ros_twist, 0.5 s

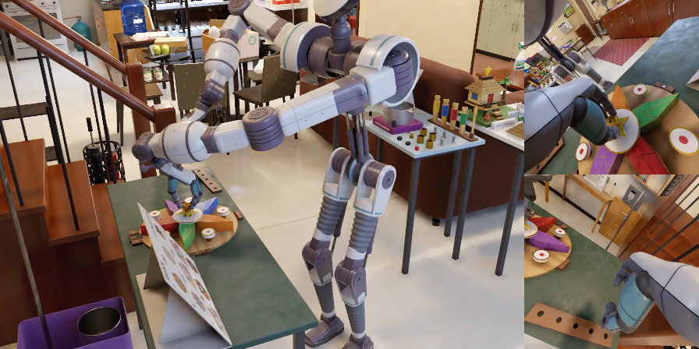R 380 -541 965, 0 1 -100, 95 -32 0, 23, tips 24 28 133, 25 89 135, 8 55 93. L 611 -226 905, 0 1 -100, 79 -61 -1, 23, tips 22 -38 153, 31 -81 155, 5 -81 155. Camera 1436 1262 1819, -56 -70 -43, -77 64 -3

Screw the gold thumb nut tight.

right_twist: {linear: {x: 0.000, y: 0.000, z: 0.000}, angular: {x: 0.00, y: 0.00, z: 0.00}}
right_gripper: {position: 0.023}
right_thumb: {thumb_x: 0.000, thumb_y: 0.000, thumb_z: 0.000}
right_index: {index_x: 0.000, index_y: 0.000, index_z: 0.000}
right_middle: {middle_x: 0.000, middle_y: 0.000, middle_z: 0.000}
left_twist: {linear: {x: -0.001, y: 0.002, z: 0.001}, angular: {x: 0.00, y: 0.00, z: 0.49}}
left_gripper: {position: 0.035}
left_thumb: {thumb_x: 0.000, thumb_y: 0.014, thumb_z: 0.001}
left_index: {index_x: -0.002, index_y: -0.015, index_z: 0.001}
left_middle: {middle_x: 0.002, middle_y: -0.012, middle_z: 0.001}
